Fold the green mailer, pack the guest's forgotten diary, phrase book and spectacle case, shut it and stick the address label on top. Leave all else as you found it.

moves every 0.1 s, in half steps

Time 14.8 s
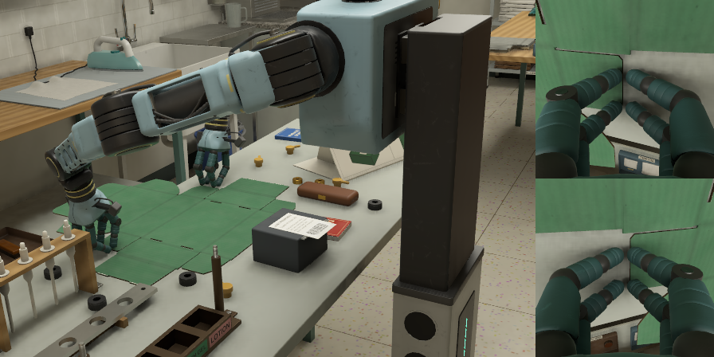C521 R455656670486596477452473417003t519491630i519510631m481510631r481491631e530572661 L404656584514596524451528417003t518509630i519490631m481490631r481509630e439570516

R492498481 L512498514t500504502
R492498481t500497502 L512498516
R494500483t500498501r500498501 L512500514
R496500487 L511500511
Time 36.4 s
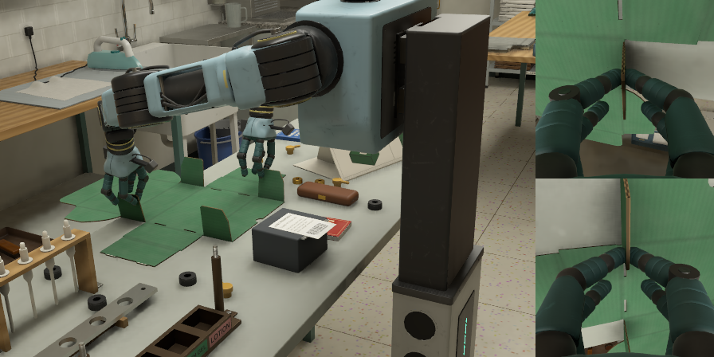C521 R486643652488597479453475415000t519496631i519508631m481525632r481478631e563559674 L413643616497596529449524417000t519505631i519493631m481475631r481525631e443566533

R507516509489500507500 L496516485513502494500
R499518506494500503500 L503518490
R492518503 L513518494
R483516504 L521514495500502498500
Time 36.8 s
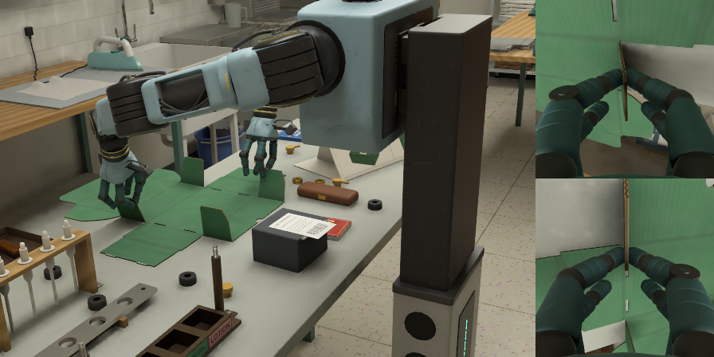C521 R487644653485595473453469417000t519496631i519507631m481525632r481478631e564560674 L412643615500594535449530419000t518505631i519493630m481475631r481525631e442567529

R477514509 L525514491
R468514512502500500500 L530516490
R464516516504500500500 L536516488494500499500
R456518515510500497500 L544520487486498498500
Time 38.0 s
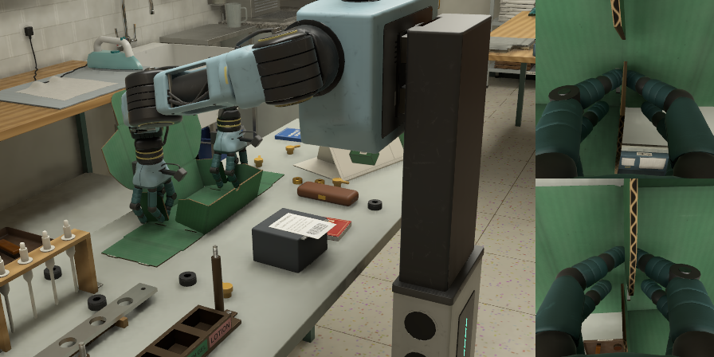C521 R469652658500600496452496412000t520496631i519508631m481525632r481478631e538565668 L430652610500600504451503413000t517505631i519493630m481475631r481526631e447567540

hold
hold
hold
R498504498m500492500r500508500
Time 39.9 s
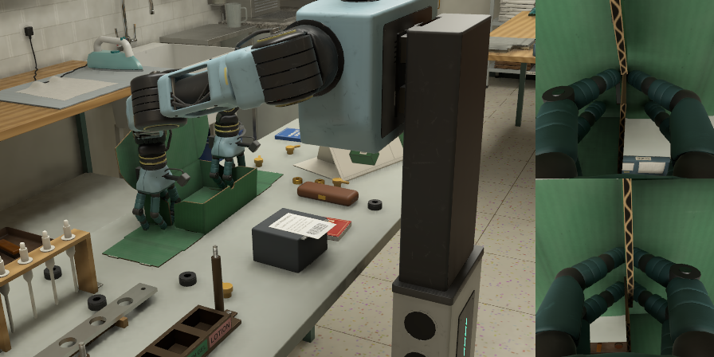C521 R468654659499600498452497412000t519496630i519508631m481508628r481495627e537566667 L431655610501600501451502413011t517513631i519486631m481471631r481530631e449569541

Re490498497 Lt501511500i500492501m500502500r500497500
Lt501505500i500496500m500507500r500492500
R498506498502502500500 L502498498t501500500m500509500r500491500
R498508498 L502494498t501499500
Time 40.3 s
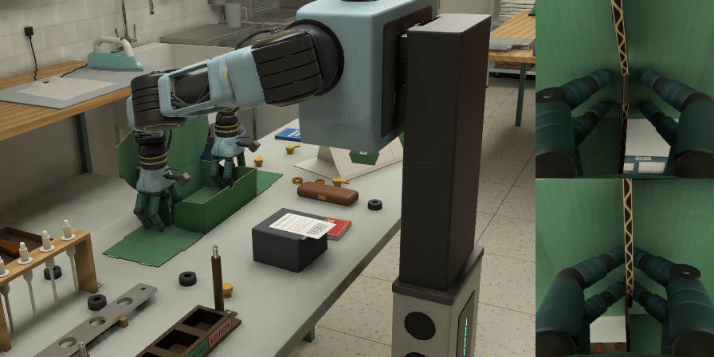C521 R468654659499600498452498413000t519496630i519508631m481508628r481495627e537565667 L431655610501600501451502413025t518521631i519480631m481477631r481523631e449569541

R498510498 L502482496m500504500
R500514498502500500500 L503466492t500499500r500498500
R500516498504500499500 L507446491
R500516500 L507428489
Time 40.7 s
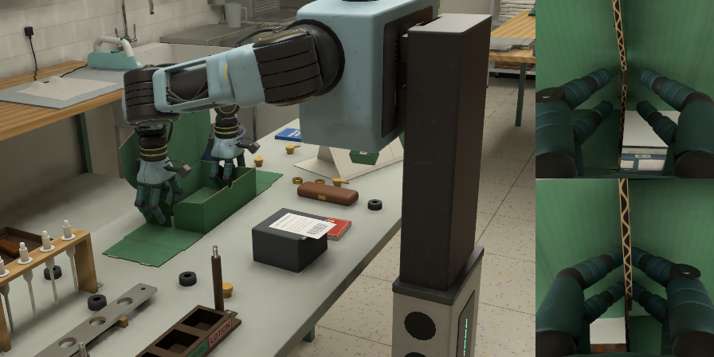C521 R468655658500600499452499413000t519496630i519508631m481508628r481495627e536565667 L432648609500600502451502413024t519520631i519480631m481480631r481520631e446565539

R500516500 L506420481502500498500
L502424470504500497500
L492442451511500491500
L479464427518500488500
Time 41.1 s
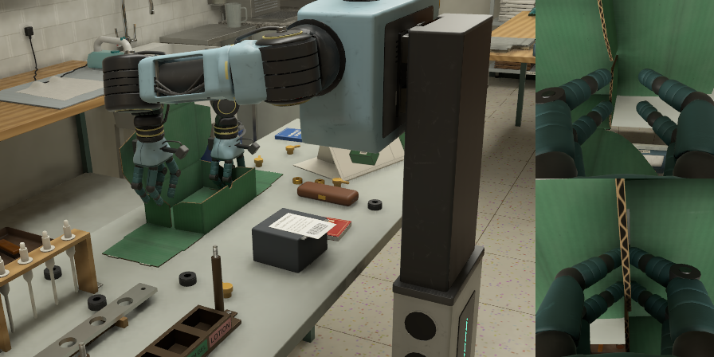C521 R468655658500600499451499413000t519496630i519508631m481508628r481495627e536565667 L432636603503600506451507413024t519520631i519480631m481480631r481520631e440558530

L466490403526500483500
L458510386533500480500
L455528379535500478500
L456542382535500480500
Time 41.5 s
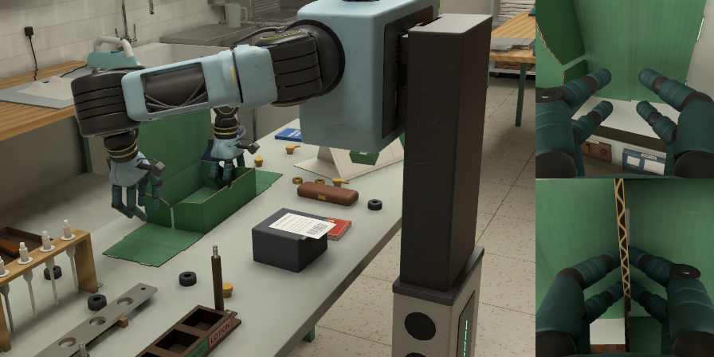C521 R468655658500600499451499413000t519496630i519508631m481507628r481495627e536565667 L425638584514596525453529416024t519520631i519480631m481480631r481520631e435559504

L459558396530500484500
L465576413524500487500
L475572440515500492500
L486546468
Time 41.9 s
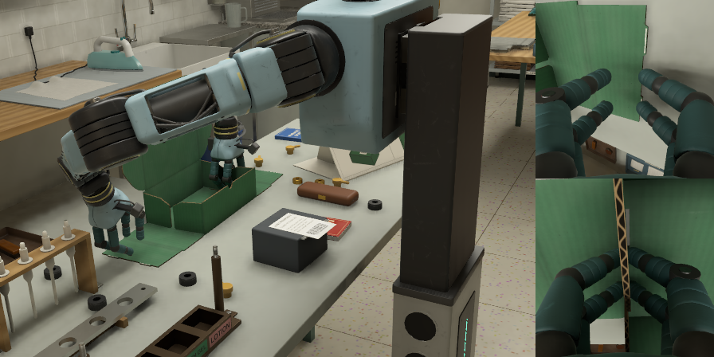C521 R468655658500600500451500413000t519496630i519508631m481507628r481495627e536566667 L420649570521590538456543421024t519520631i519480631m481480631r481520631e438566488

L495518489502500498500
hold
hold
hold
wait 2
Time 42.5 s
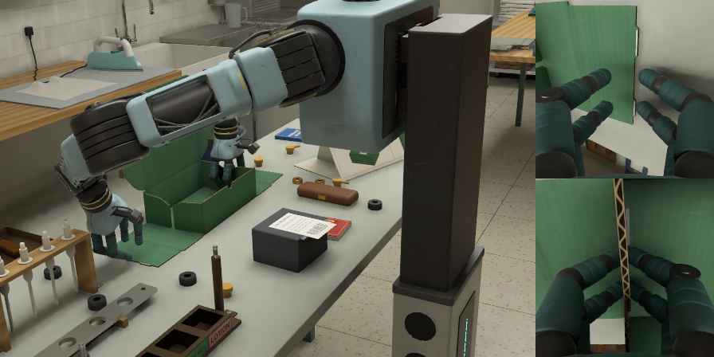C521 R468655658500600500451500413000t519496630i519508631m481507628r481495627e536565667 L419651569521590538456544422024t519520631i519480631m481480631r481520631e439567488

L501502506
hold
L499502506
hold
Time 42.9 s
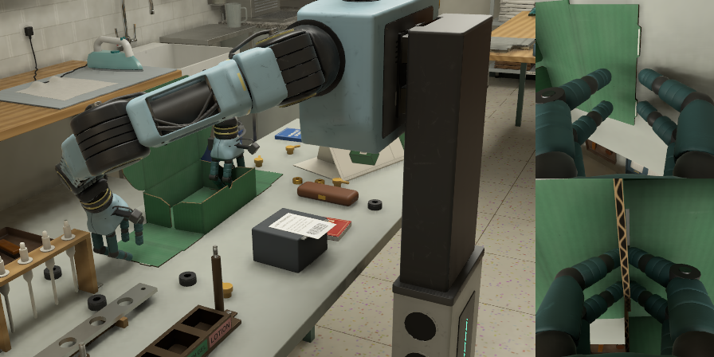C521 R468655658500600499451500413000t519496630i519508631m481507628r481495627e536565667 L419651570521590538456544422024t519520631i519480631m481480631r481520631e439567488

hold
hold
L508510501500496500500
L514520502500494500500
L518522504500494500500
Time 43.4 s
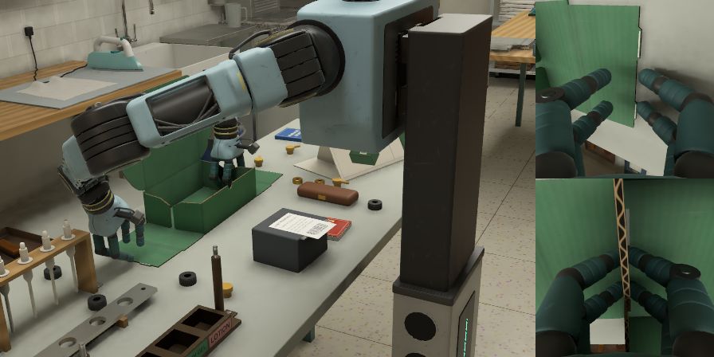C521 R468655658500600499451500413000t519496630i519508631m481507628r481495627e536565667 L420652570521590539457544421024t519520631i519480631m481480631r481520631e439568488

L517516510
L514508516500498500500
L512504520
L508500517
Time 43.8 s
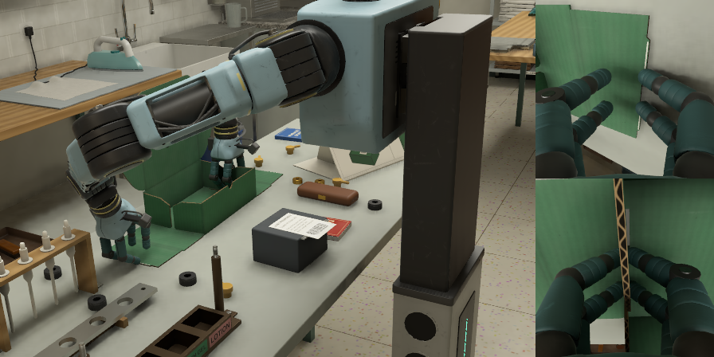C521 R468655658500600500451500413000t519496630i519508631m481507628r481495627e536565666 L423654572520590539459544420024t519520631i519480631m481480631r481520631e439568489

L506496515
L506486515500500500500
L506474515t500496499i500503499m500504499r500495499
L508460519496500503500t500492498i500508498m500509498r500490497
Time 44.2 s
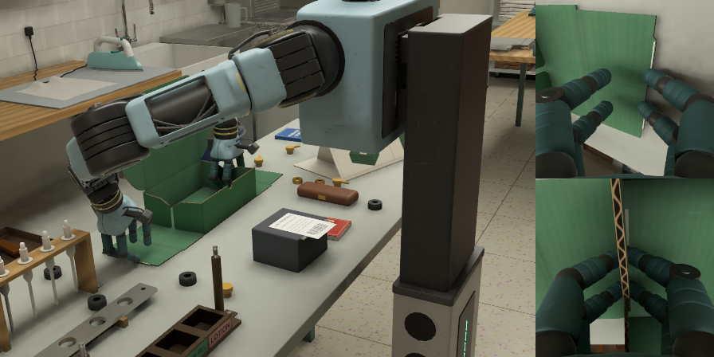C521 R468655658500600500452500413000t519495630i519507631m481507628r481495627e536566667 L423652573520590538459543420029t519525632i519480631m481480631r481521632e438568489

L513450526491500505500
L520442537489500507500m500506498e485464526
L526442550487500506500
L531448558487500506500t500496500i500493502m500492502r500506501
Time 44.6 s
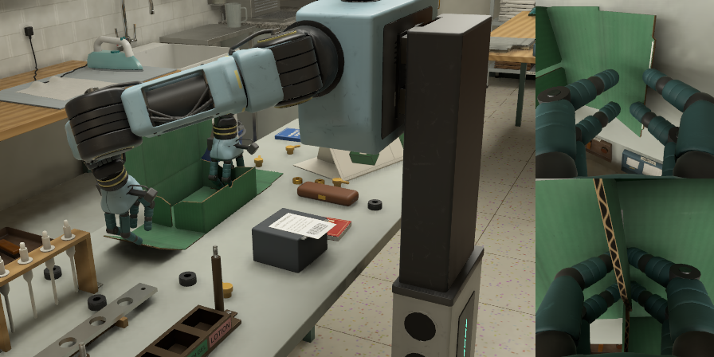C521 R467655658500600500451500413000t518495630i519507630m481507628r481495627e535566666 L425643577516593532457536417021t519524631i519487629m481488629r481512629e436562492

L531458560489498505500r500508502
L521468541t500493499
L508476515t500489498
L489492476506500499500t500489498
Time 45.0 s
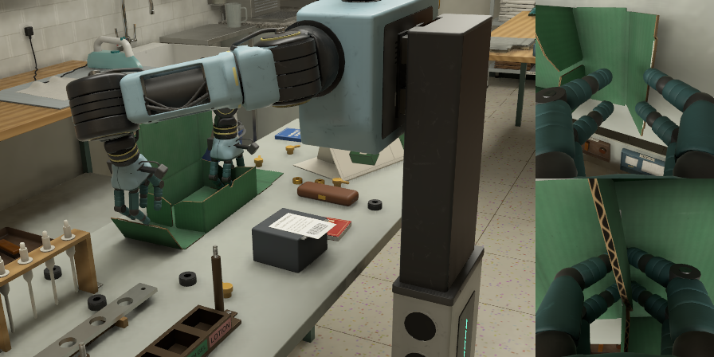C521 R467655659500600500451500413000t518495630i519507630m481507628r481495627e535566666 L428636583514595527456530415025t519522631i519480631m481480631r481519631e435558498

L471508444511500495500t500495499
L463542425515500492500t500501500
L465570427517500492500t500503501
L478584453515500492500
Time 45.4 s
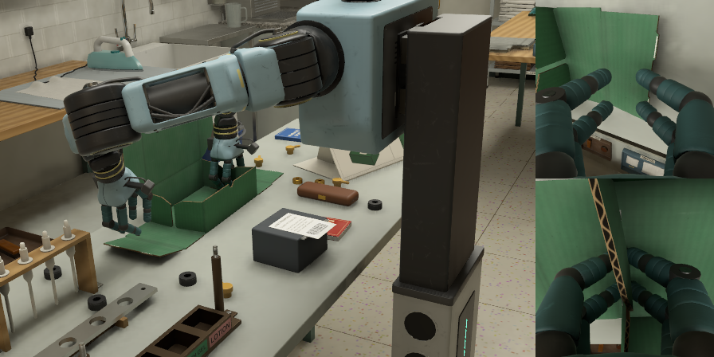C521 R467655659500600500451500413000t518495630i519507630m481507628r481495627e536566667 L423642573518592534458538418022t519518631i519480631m481480631r481520631e437561488

L492576485511500495500
L506548515
L518518534
L523484543493500505500
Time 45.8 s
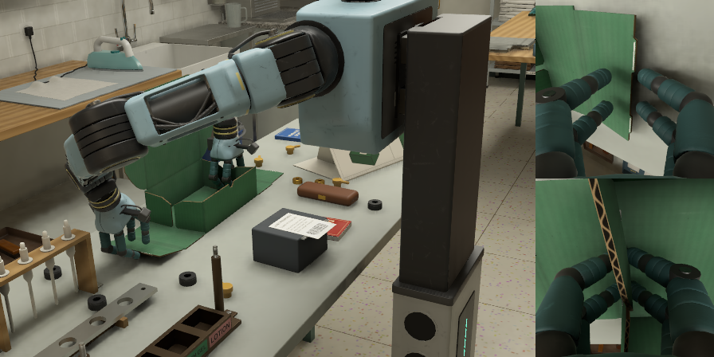C521 R467655659500600500451500413000t518495630i519507630m481507628r481495627e536566667 L423652573520590538459543420023t519520631i519480631m481480631r481520631e438567489

L525462545485500508500
L526452552476500511500
L529456558468500516500
L533468563461500519500e486462609
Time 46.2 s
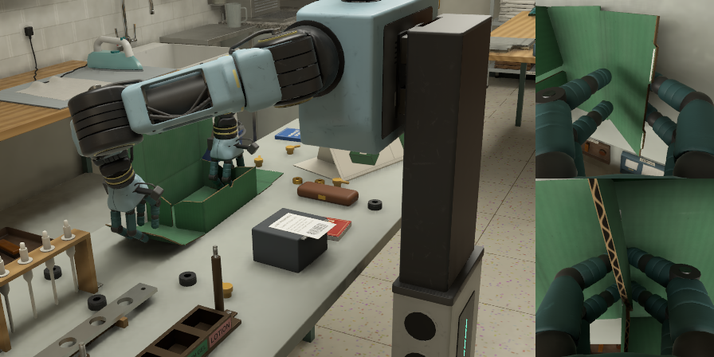C521 R467655659500600500451500413000t518495630i519507630m481507628r481495627e536566667 L427645581515595527456531416024t519520631i519480631m481480631r481520631e436562498

L533482563457500523500
L523492545468498518500
L513496526r500499500
Lt499499499
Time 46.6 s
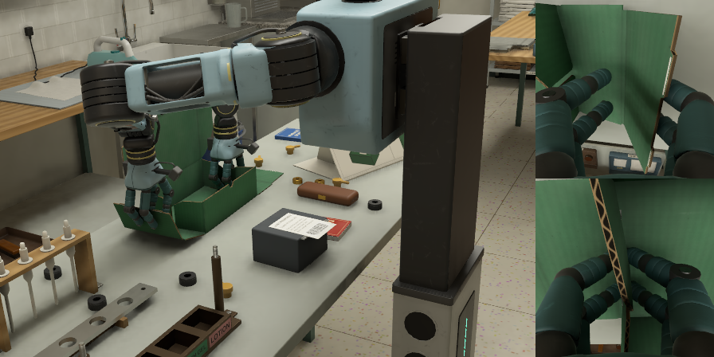C521 R467655659500600499451500413000t518495630i519507630m481507628r481495627e536566667 L431643588504600508455509411025t519522632i519480631m481480631r481522631e435558514

Lt499498499r500498500
Lr500497500
Lt500497499
Lt500499499i500505500m500505500r500498499
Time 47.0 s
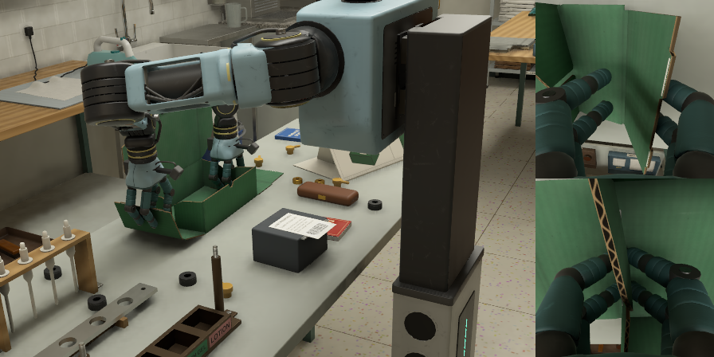C521 R467655659500600500451500413000t518495630i519507630m481507628r481495627e536566667 L431643589503600508455508411025t518521631i519480631m481480631r481521632e435558514

Lr500499499
Lm500505500
Lt500501500i500505500m500505500
Li500505500m500505500r500499500
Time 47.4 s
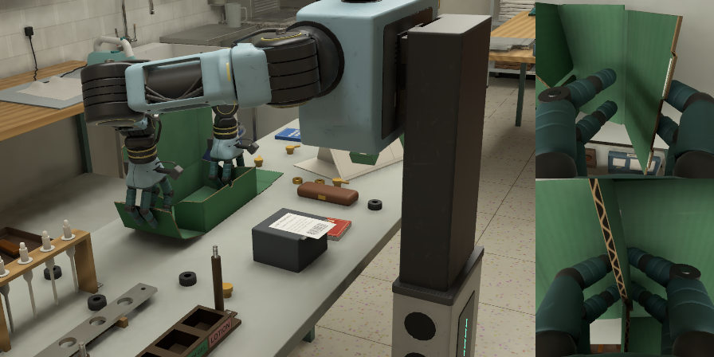C521 R467655659500600500451500413000t518495630i519507630m481507628r481495627e536566667 L431643589503600508455508411021t518522631i519485631m481485631r481522631e435558515

Lm500505500
Li500505500m500505500r500499500
Lt501500500i500505500m500505500
Li500505500m500505500
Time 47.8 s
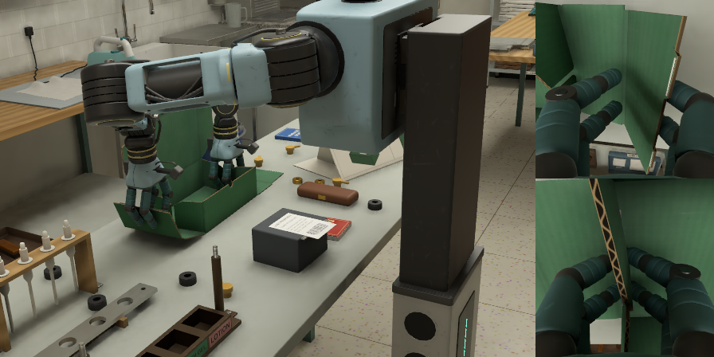C521 R467655659500600500451500413000t518495630i519507630m481507628r481495627e536566667 L431643589504600508455509411017t518524631i519490631m481491631r481523632e435558514

Li500505500m500505500
Lt500498500i500502499m500502499r500496499
Lt500494498i500507496m500507496r500490497
Lt500490497i500511493m500512493r500483494
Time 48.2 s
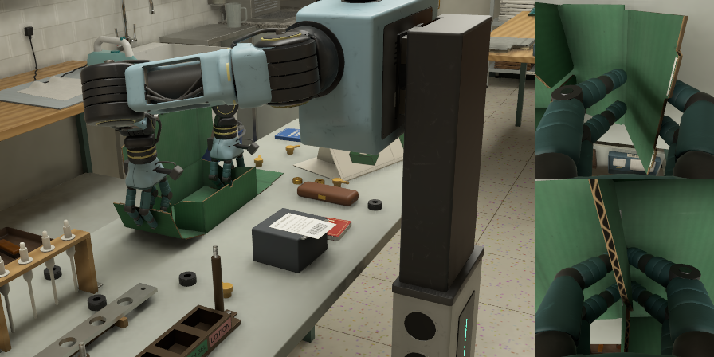C521 R467655659500600500451500413000t518495630i519507630m481507628r481495627e536566667 L431643589504600508455509411012t519523631i519495630m481495630r481522631e435558514

Lt500489497i500513493m500513493r500482494
Lm500510495r500485495
Li500506498m500508496
hold
Li500506497
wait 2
R504512499 L503484508494502503500
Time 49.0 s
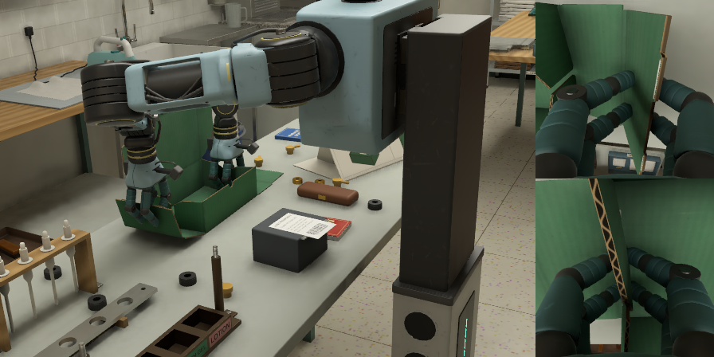C521 R467655659500600500451500413000t518495630i519507630m481507628r481495627e536566667 L431643588504600508455509411000t519517629i519502627m481502627r481516630e435558514

R504508499 L504470517487504506500m500508496
L507456525483504508500
R504506500 L512454530483502508500i500507496
L516454532485500508500
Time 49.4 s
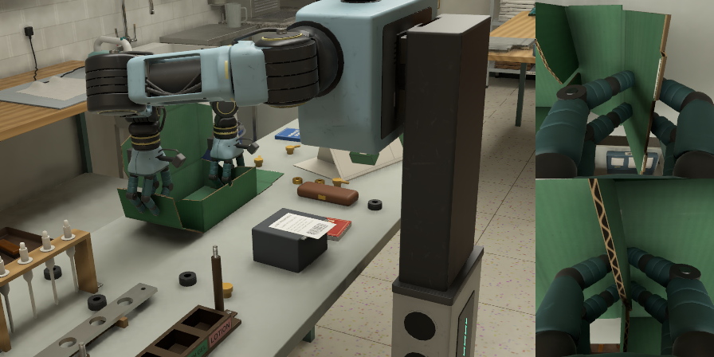C521 R467655659500600500451500413000t518495630i519508631m481507628r481495627e536566667 L432637592500600499453499412000t519517629i519502627m481502627r481516630e436555520

L520458537485500508500
L521464539483500510500r500488496
L523470543481500510500m500509495
L525476545481500510500
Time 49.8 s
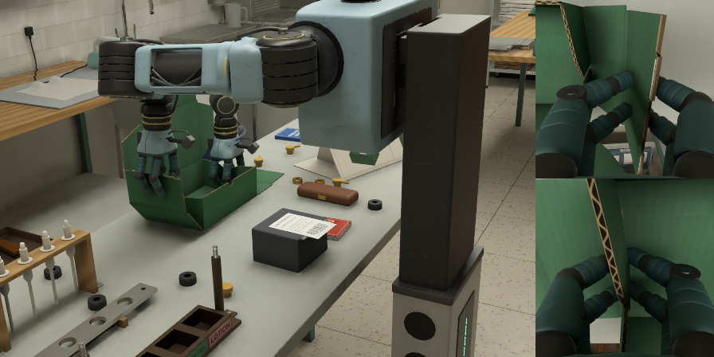C521 R468655659500600500451500413000t518495630i519508631m481507628r481495627e536565667 L435630598494599489454488412000t519517629i519502627m481501628r481516630e440552531

L526478548481500510500
L526484548480500512500i500508495
L528488550480500512500
L528494550480500512500
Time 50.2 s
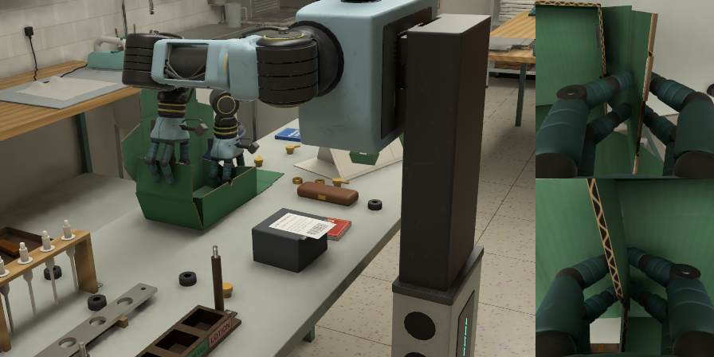C521 R468655659500600500451500413000t518495630i519508631m481507628r481495627e536565667 L439627606488597477455474414000t519517629i519502627m481501628r481516630e448552545

L526496548483500510500m500510494r500489496
R502508496 L520498533
hold
Li500509495
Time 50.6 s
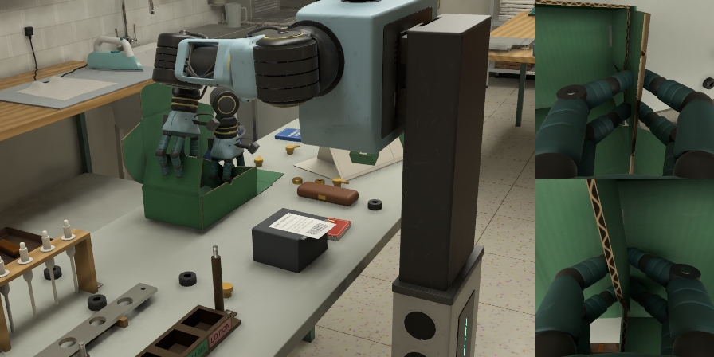C521 R468655659500600499451499413000t518495630i519508631m481507628r481495627e536565667 L443627613484594470457466417000t519517629i519502627m481501628r481516630e458554556

L500500496500502500500r501489497
hold
Li500509494
Lt499496499r501490497
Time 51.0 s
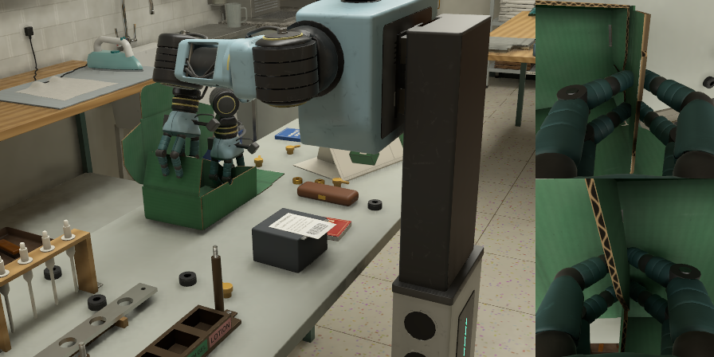C521 R468655659500600500451500413000t518495630i519507630m481507628r481495627e536565667 L443627613484594470456465417000t519517629i519502627m481501628r481516630e458554556

Lt499503502i500499500m501500500r501498500
Lt500519505i500479507m500477508r500516505
Lt500537504i500456509m500454508r500537504
Lt500540501i500437503m500445505r500544501
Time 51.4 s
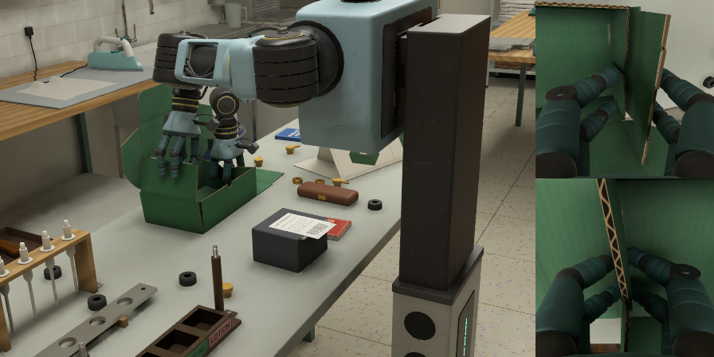C521 R468655659500600500451500413000t518495630i519508631m481507628r481495627e536566667 L443627613484594470456466417048t518541635i519478635m481476636r481536635e458554556

Lt500533497r500532498
Li500466495m500467494r500520496
Li500485496r500515496
Lt500502499r500512496
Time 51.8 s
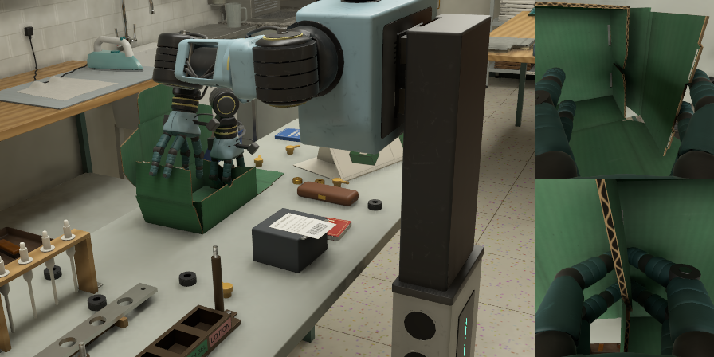C521 R468655659500600500451500413000t518495630i519508631m481507628r481495627e536566667 L443627613484594470456466417112t518566631i519435632m481437632r481565632e458554556

Ri500465474 Lr500505498
L499498496t500494500i500505499m500504499r500494500
R502504498 L490488485509500495500t500488500i500511500m500512500r500485501
R502502498 L479478473519502490500t500488500i500511500
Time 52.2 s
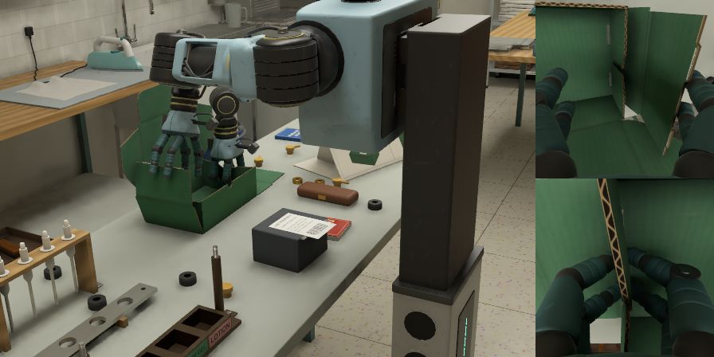C521 R468655659500600500451500413000t518495630i519508631m481507628r481495627e536566667 L442626612484594471456467417106t518561631i519439631m481439631r481563631e456554555

L470468464526502485500t500489500i500511500m500511500r500488500
R502502496 L469466460528504483500t500489500i500511500m500511500r500489500
L469464460528504483500t500489497i500511499m500511498r500489499
L471466460528504483500t500489491i500511493m500511492r500489493
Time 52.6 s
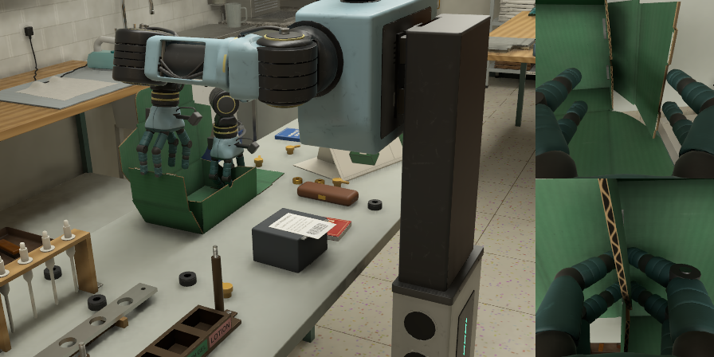C521 R468655659500600500451500413000t519495630i519508631m481507628r481495627e536565667 L437620606494599489451487414075t518545630i519454631m481454631r481547631e444548539

L469470458528502483500t500486485i500511488m500513487r500488488
L468478452528502483500t500486486i500515485m500515486r500485485
R502504496 L467488445528500483500t500495500i500510499m500510499r500490499
L467498439528500483500t500500499i500503495m500503495r500497495
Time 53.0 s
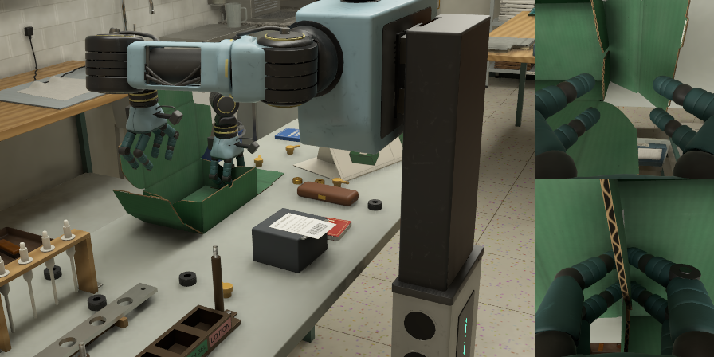C521 R468655659500600500451500413000t519495630i519508631m481507628r481495627e536565667 L431617598503600506450507414048t518532619i519468621m481468620r481533621e436547522

L467502437528500483500t500498496i500504494m500503494r500496494
L466504437528500483500t500498494i500501494m500500494r500499494
L466504437528500483500t500496495i500504494m500503495r500497494
L466506437528500483500t500495498i500508497m500508497r500492497
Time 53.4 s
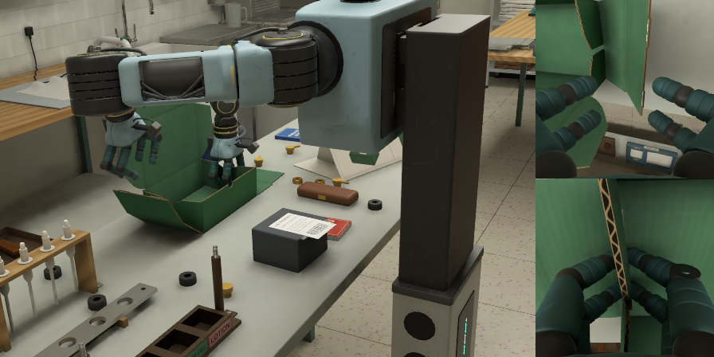C521 R468655659500600500451500413000t519495630i519508631m481507628r481495627e536565667 L425617588513596524452527417043t519529614i519470615m481470614r481530615e434551503

L467508439528500483500t500499500i500500499m500500499r500500499
L469510444528500483500t500500499i500500499m500500499r500500499
L475520455526500483500
L484532468526500483500i500499499
